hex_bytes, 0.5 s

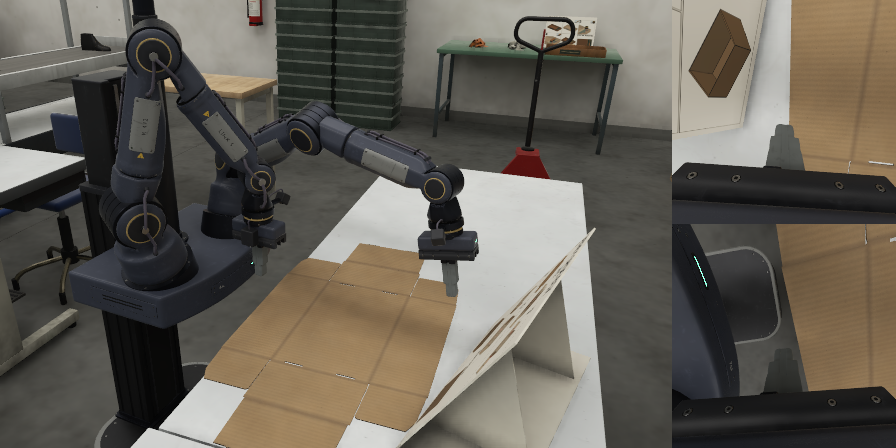R -160 625 1136, 0 100 0, 88 0 -47, 0. L 246 603 1021, 15 98 -14, -89 19 41, 0. Base. Camera 684, 1 41 91, 100 -1 0

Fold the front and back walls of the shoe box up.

804801800800800800FEF87B72A9317917218CDFFF800800800
